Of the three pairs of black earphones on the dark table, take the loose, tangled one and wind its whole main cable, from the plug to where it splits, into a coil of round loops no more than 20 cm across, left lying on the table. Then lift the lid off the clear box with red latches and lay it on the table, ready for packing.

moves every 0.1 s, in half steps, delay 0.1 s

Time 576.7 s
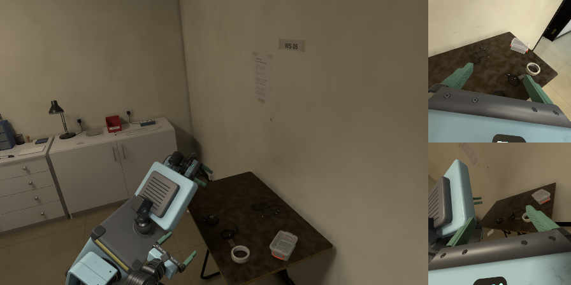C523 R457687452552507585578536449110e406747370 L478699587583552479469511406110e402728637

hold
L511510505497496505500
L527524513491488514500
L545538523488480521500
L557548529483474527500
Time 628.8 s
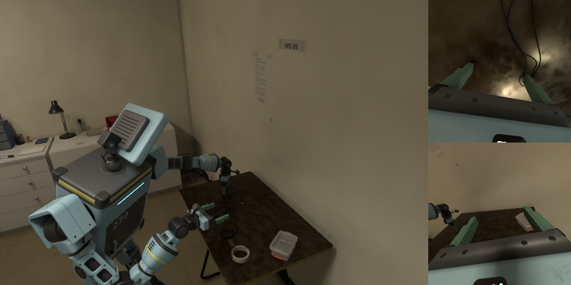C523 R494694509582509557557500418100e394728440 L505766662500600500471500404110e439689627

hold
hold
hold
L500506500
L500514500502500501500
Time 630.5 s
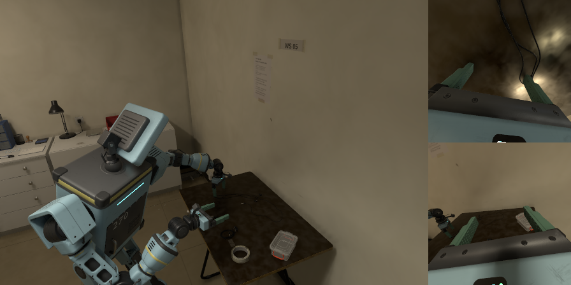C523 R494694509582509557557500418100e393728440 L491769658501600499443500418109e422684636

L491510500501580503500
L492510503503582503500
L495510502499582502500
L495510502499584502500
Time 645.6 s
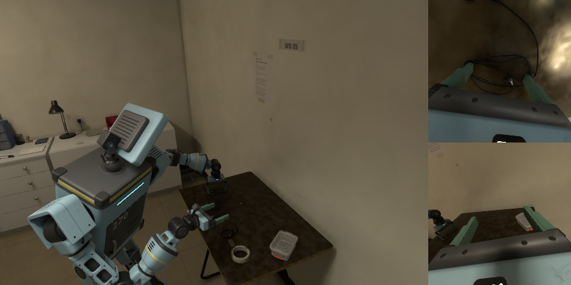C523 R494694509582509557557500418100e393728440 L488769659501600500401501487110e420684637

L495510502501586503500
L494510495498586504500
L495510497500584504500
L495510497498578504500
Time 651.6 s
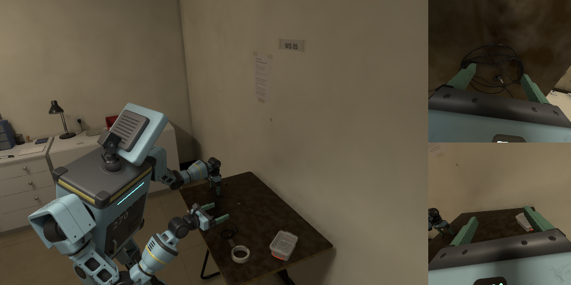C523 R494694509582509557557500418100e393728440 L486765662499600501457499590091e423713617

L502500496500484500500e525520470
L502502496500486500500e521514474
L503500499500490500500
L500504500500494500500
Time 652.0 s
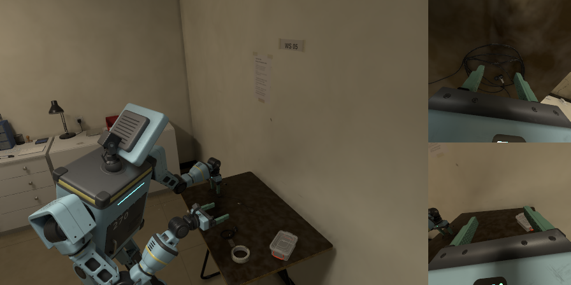C523 R494694509582509557557500418100e394728441 L486764661501600500447500585066e427717611

L500506500500498500500
L498508499
L500506500
L500508500
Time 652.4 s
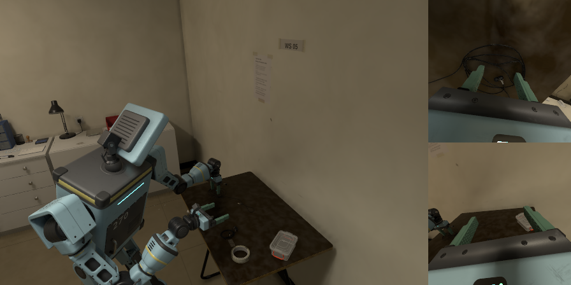C523 R494694509582509557557500418100e394728441 L486766661500600500445500584066e427718610

L500506500
L500506500
L500504500
L500504500
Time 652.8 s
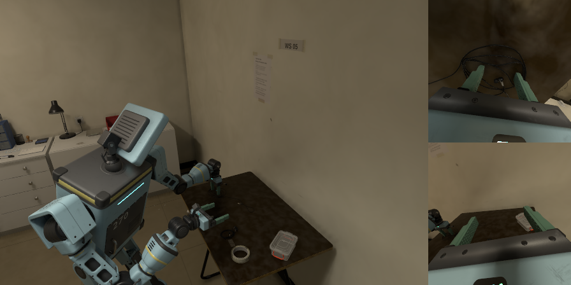C523 R494694509582509557557500418100e394728441 L486767661500600500445500584066e427718610

L500504500
L500506500
hold
L500508500
L500502500
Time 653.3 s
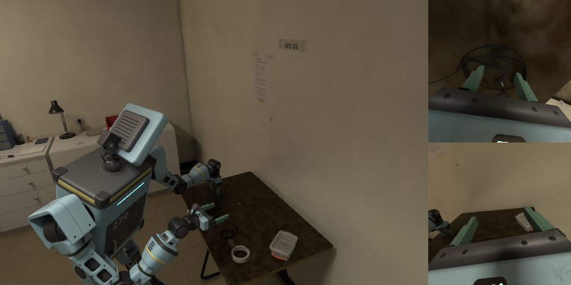C523 R494694509582509557557500418100e394728441 L486767661501600500445500584066e427718610

hold
hold
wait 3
L501504498502502501540
L503508493501510503540
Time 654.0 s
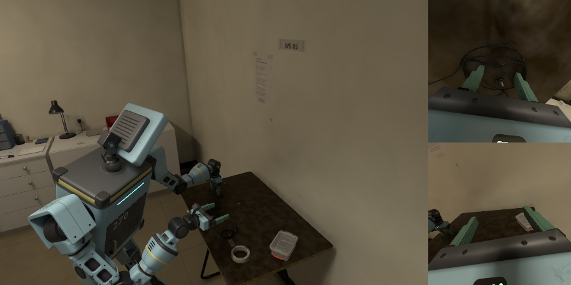C523 R494694509582509557557500418100e394728441 L486767661501600500445500584066e427718610

L509512486499520502540
L510512483497528501500
L508512484497540501500
L501512487499556502500
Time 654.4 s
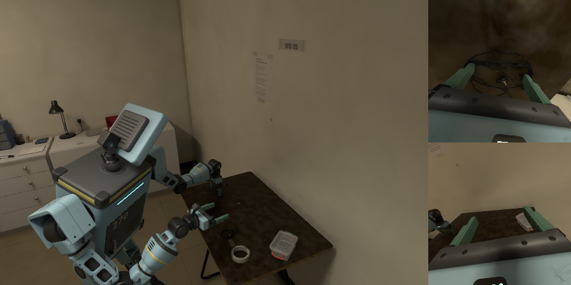C523 R494694509582509557557500418100e394728441 L487767660500600501456500590108e427717611

L497512492499570502500
L493510497498578504500
L494510499498582504500
L497512501497584501500
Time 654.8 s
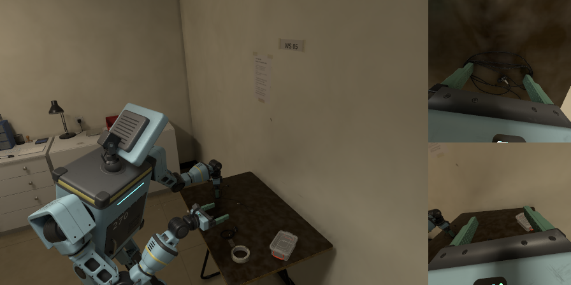C523 R494694509582509557557500418100e394728440 L488767659500600501501499600109e424715614

L501514498497584501500
L505514498496584500500
L498512499497582503500
L505512494495584502500
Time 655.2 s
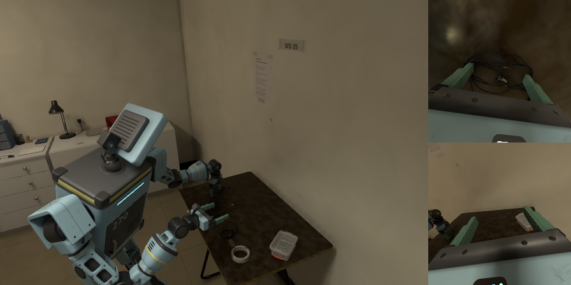C523 R494694509582509557557500418100e394728441 L487768660500600502557498582109e420712619

L505512494495586502500
L507512490495586502500
L505512489494586504500
L503510488492586503500
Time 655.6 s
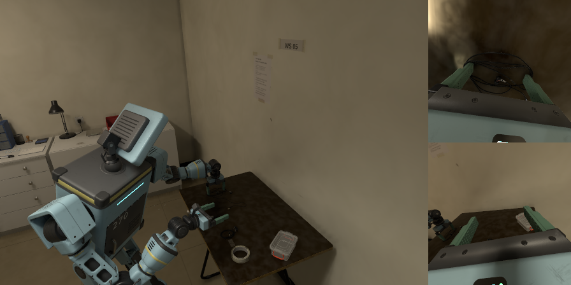C523 R494694509582509557557500418100e394728441 L487768660501600504593498537109e417707624

L501510489492584503500
L498512490496584505500
L497512492497586505500
L494512493497586507500
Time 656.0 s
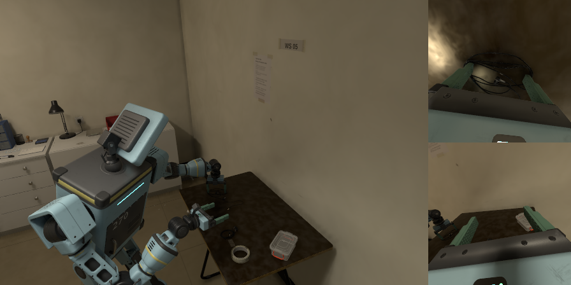C523 R494694509582509557557500418100e394728441 L488768660502600502598498478109e417703628

L493512492497584507500
L492512494497584505500
L490512493497584505500
L491512496499586506500
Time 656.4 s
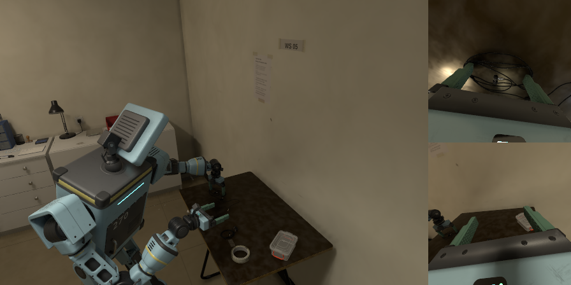C523 R494694509582509557557500418100e394728441 L489768660502600501568499427109e417698631

L490514498499584506500
L490514498499584506500
L489514499500584504500
L489516499500584504500
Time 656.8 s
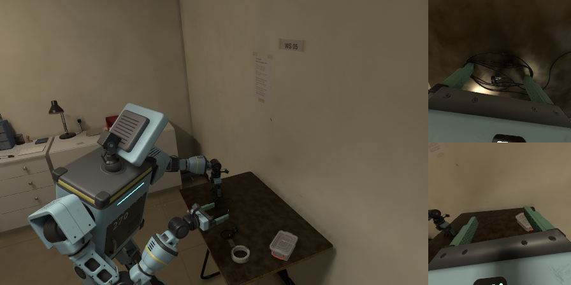C523 R494694509582509557557500418100e393728441 L489768659501600500515500401109e418694633

L491516500501584503500
L494514499501586503500
L490514502500586504500
L493512501500586504500
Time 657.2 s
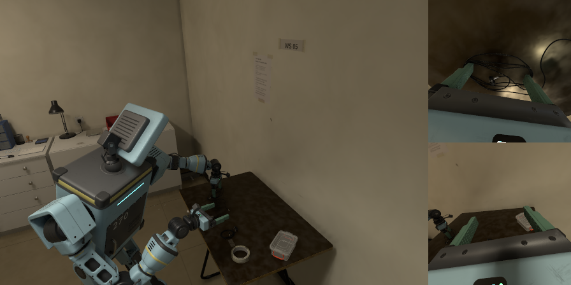C523 R494694509582509557557500418100e393728441 L489768659501600500458500409109e418690635

L498512499501586503500
L496512500500584504500
L494512504500584504500
L498512495497586503500
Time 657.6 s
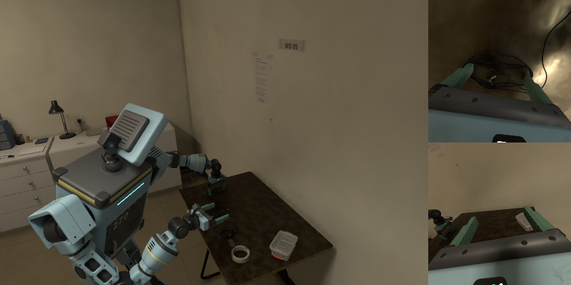C523 R494694509582509557557500418100e394728441 L488769659500600501414501449110e419687636

L497512497498586504500
L498512490497586503500
L497512492496584505500
L497510492497586505500
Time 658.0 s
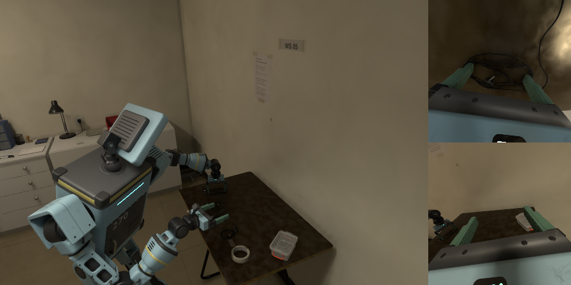C523 R494694509582509557557500418100e394728441 L488769660501600502400501506109e419684637

L494512493497584505500
L493512490497580505500
L490510489498574508500
L492510494499568506500
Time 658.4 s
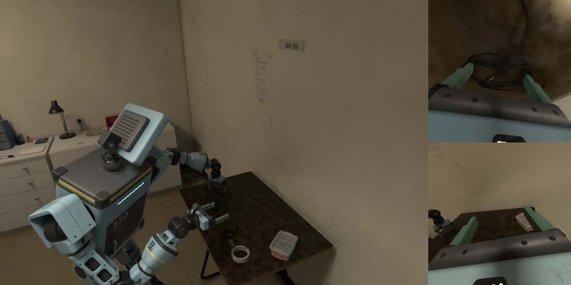C523 R494694509582509557557500418100e394728441 L489769660502600501419501559109e420682638

L491510496499560506500
L489510495499556506500
L489510495501548507500
L488510497501538507500
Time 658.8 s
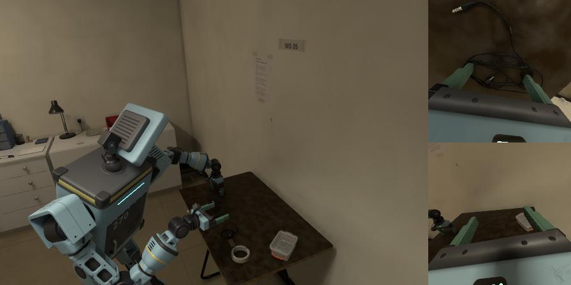C523 R494694509582509557557500418100e394728441 L489769659502600500451501587109e421681638

L488510497502524505500
L489510499502514505500
hold
hold
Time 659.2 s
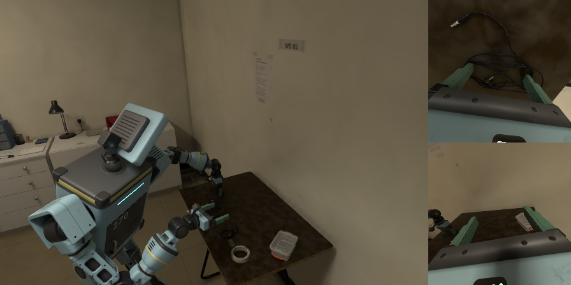C523 R494694509582509557557500418100e394728441 L489769659501600500466501594110e421681638

L489508499
hold
hold
hold
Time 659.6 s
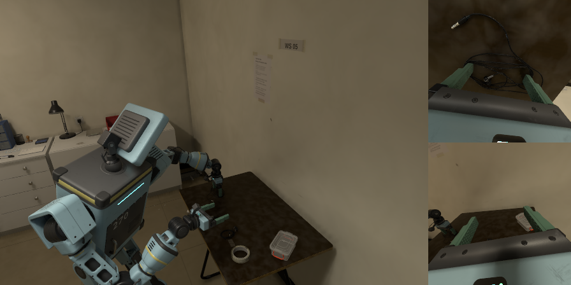C523 R494694509582509557557500418100e394728441 L489769659501600500467501594110e421681638

hold
hold
hold
hold
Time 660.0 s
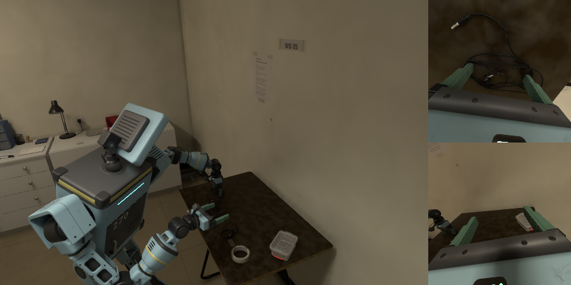C523 R494694509582509557557500418100e394728441 L489769659501600500467501594110e421681638

hold
hold
L496482500501502503490
L494466499503496503500
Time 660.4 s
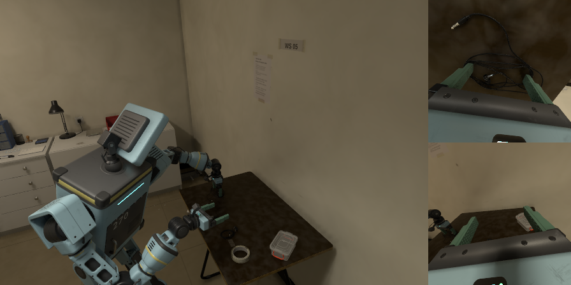C523 R494694509582509557557500418100e394728441 L489769659501600500467501594110e421681638

L498464499504468502500
L498478499502434501500
L502484501502412501500
L504486502503402499500
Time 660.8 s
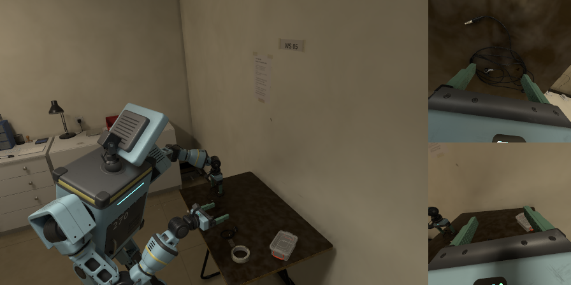C523 R494694509582509557557500418100e394728441 L488763659500600501445499583100e419677639

L502486501503400499500
L500488500502402501500e495508497
L502488501503408499500
L502490501503416499500
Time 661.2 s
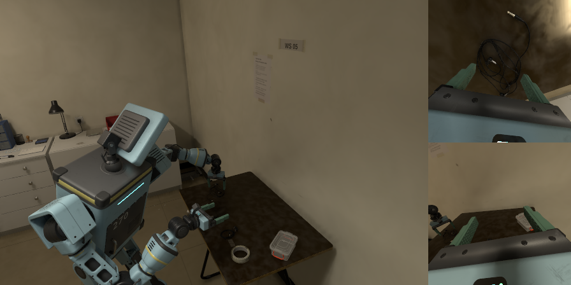C523 R494694509582509557557500418100e394728441 L488759659499600501403498525100e419678639

L500492500501428498500
L500494500501440498500
L500496500502450501500
L502496501502462501500
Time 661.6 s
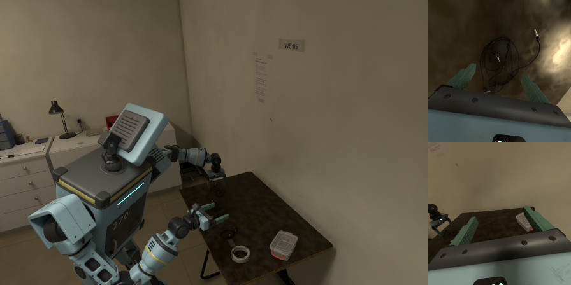C523 R494694509582509557557500418100e394728441 L488758659499600501405499470100e418679639

L502496501500480500500
hold
hold
hold
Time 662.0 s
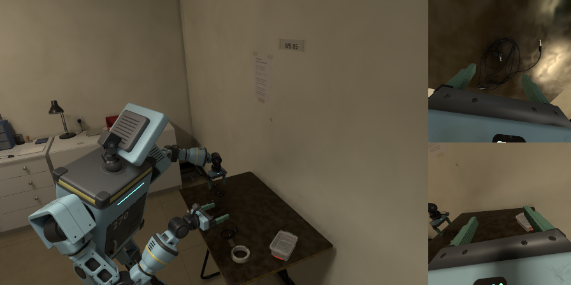C523 R494694509582509557557500418100e394728441 L489757659498600501412499453100e418679639

L502504501501480498460
L504506500501458498460
L506506501501450498460
L507504499501452498460
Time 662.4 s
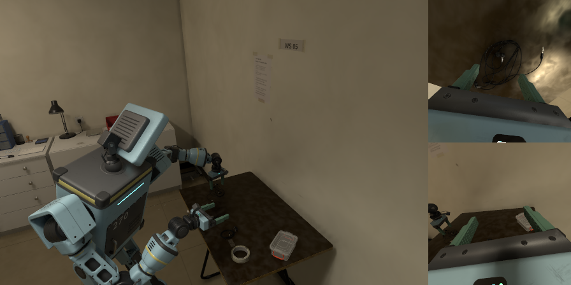C523 R494694509582509557557500418100e394728441 L489758659499600501423500436079e418679639

L507504499501452498460
L507506499501452498460
L504514500500458500460
L502522501500468500472
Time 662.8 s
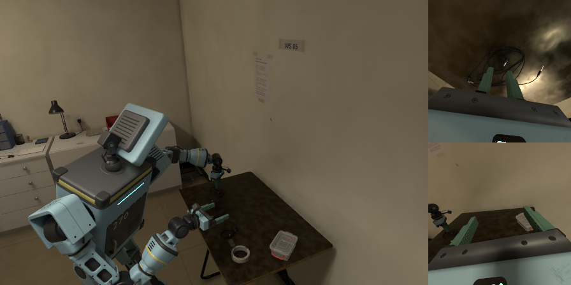C523 R494694509582509557557500418100e394728441 L491759659500600501450500413021e420680639

L503524499498482499500
L502522501
L500514500
hold
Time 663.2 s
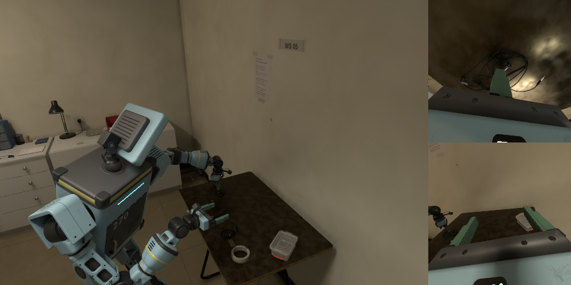C523 R494694509582509557557500418100e394728441 L491764659500600500461499408000e422682637

hold
hold
L502502501503500499500
L504506502
L505508503
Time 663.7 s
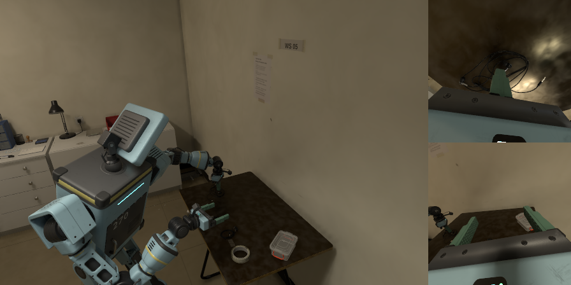C523 R494694509582509557557500418100e394728441 L492764659500600501461501408000e422682637

L504510502
L500510500
L500510500
L500510500
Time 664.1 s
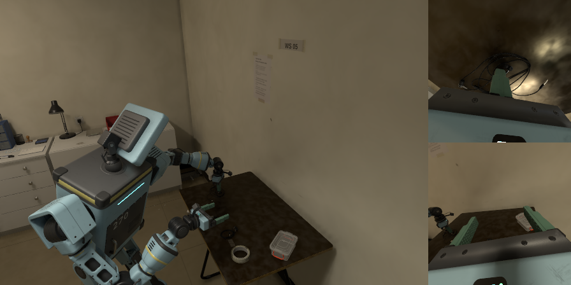C523 R494694509582509557557500418100e394728441 L492766660500600501461501408000e423683637

L500510500
L500508500
L500506500
L500506500
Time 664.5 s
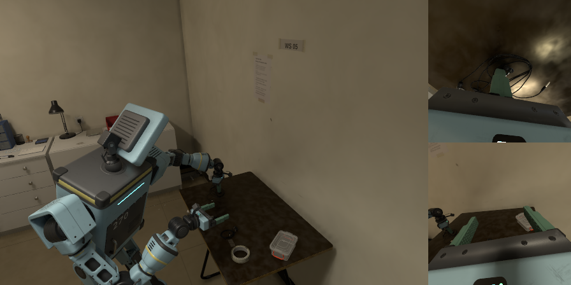C523 R494694509582509557557500418100e394728441 L492768660500600501461501408000e424684636

hold
L500506500
L500508500
L500500500
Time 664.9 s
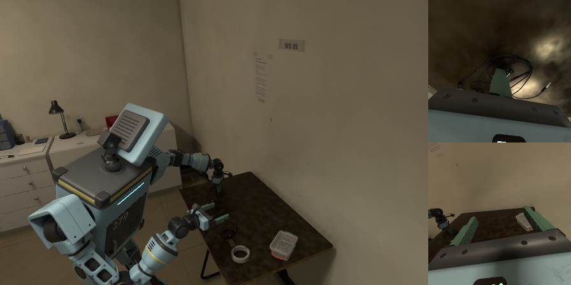C523 R494694509582509557557500418100e394728441 L492768660500600501461501408000e424685636

hold
hold
hold
hold
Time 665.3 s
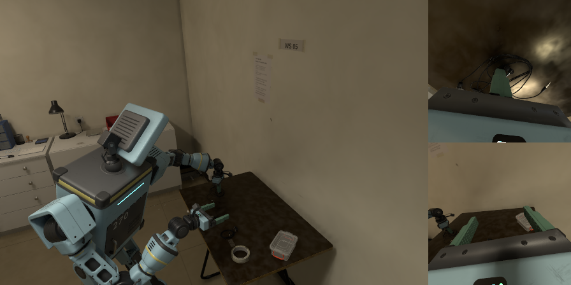C523 R494694509582509557557500418100e394728441 L492768660500600501461501408000e424684636

hold
L500502500500540500500
L500502500500574500500
L500502500499556502500
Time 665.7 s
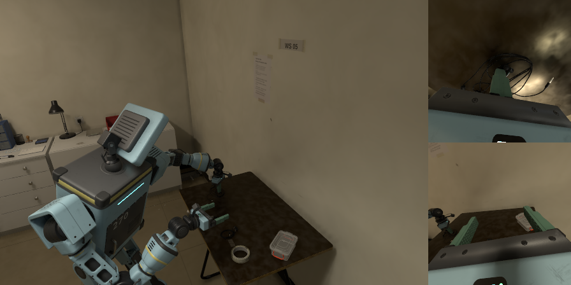C523 R494694509582509557557500418100e394728441 L492768660501600501443501418000e424684636

hold
L501502498500504500500
hold
L500502500
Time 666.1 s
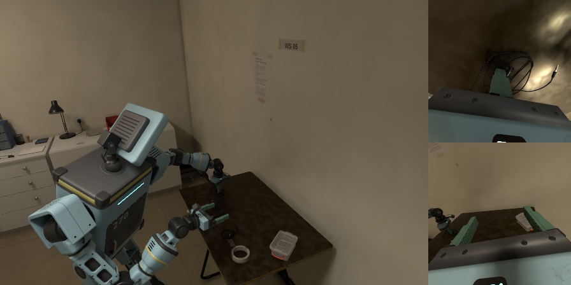C523 R494694509582509557557500418100e394728441 L492768660500600501430501429000e424683636

hold
hold
hold
L500502500498508499540
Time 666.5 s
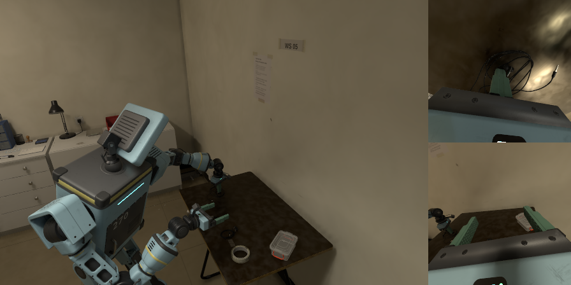C523 R494694509582509557557500418100e394728441 L492768660500600501430501429000e424683636

L500504500499540502540
L500506500499566502540
L497506497499552502540
L491506496500522500540
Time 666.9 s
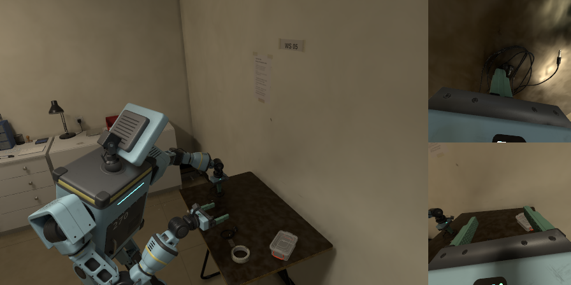C523 R494694509582509557557500418100e394728441 L492768660501600501411501454000e425683636

L488508497498504499540
L490506498498500499540
L492506498499498502540
L491508500501498503540
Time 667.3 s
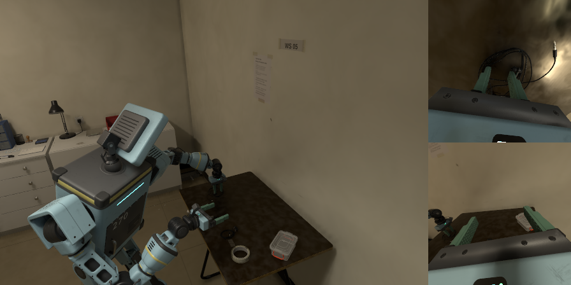C523 R494694509582509557557500418100e394728441 L490769659501600501409501459045e423682637

L489506499500498500540
L489506499500500500538
L494508499
hold
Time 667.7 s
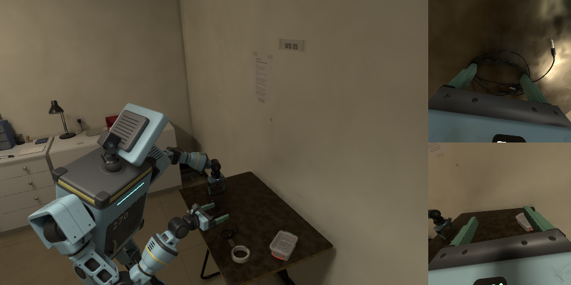C523 R494694509582509557557500418100e394728441 L488769659501600501409501459102e420681638

L497506501499498502500
hold
hold
hold
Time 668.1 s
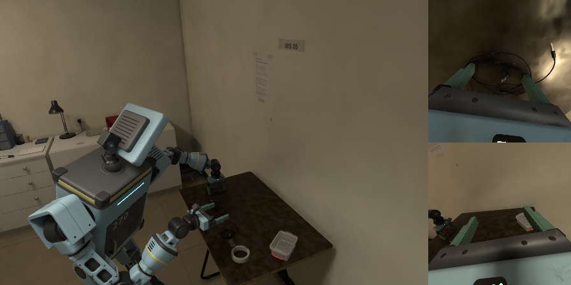C523 R494694509582509557557500418100e394728441 L488769659501600501409501459103e420681638

hold
hold
hold
hold
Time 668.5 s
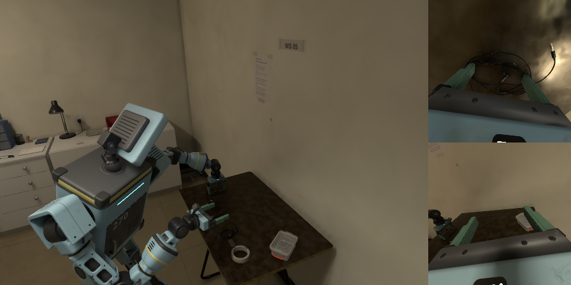C523 R494694509582509557557500418100e394728441 L488769659501600501409501459103e420681638

hold
L500500500500500500477
L500488500499498502500
L497476501499496502500
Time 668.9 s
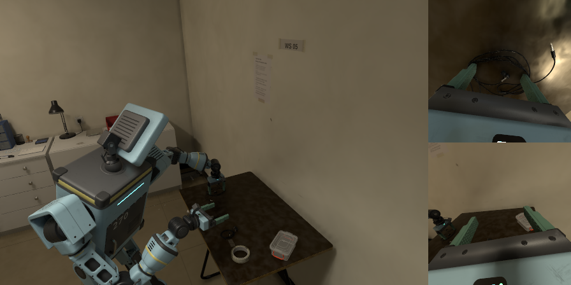C523 R494694509582509557557500418100e394728441 L488768658501600501409502459090e420681638

L498460499499486502500
L497456497499476502500
L500460496499472502500
L499472497499472502500
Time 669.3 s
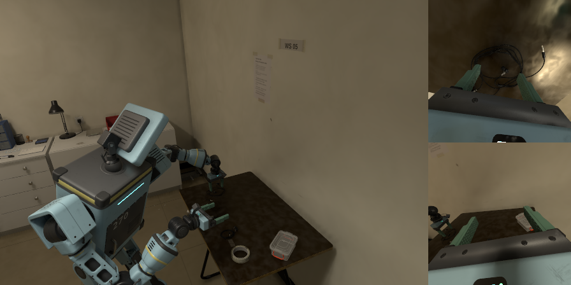C523 R494694509582509557557500418100e394728441 L488760658500600500415500448080e418678640

L499484497
L498494499500494500500
L500500500
hold
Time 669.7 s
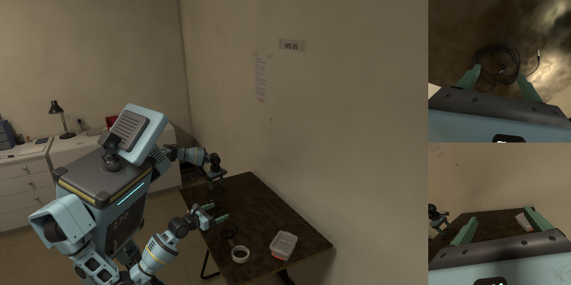C523 R494694509582509557557500418100e394728441 L487757658499600500421499439080e416677640

L502502501500506500460
L505504503500528500460
L508510506500554500460
L509512509500568500460
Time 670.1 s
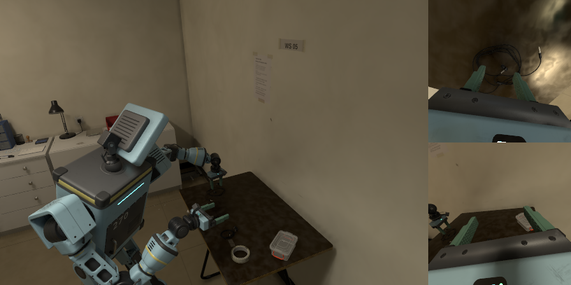C523 R494694509582509557557500418100e394728441 L488758658500600500413500451054e417677640

L509512509498574499466
L508512510497574501500
L509516509500572500500
L508522506500558500500
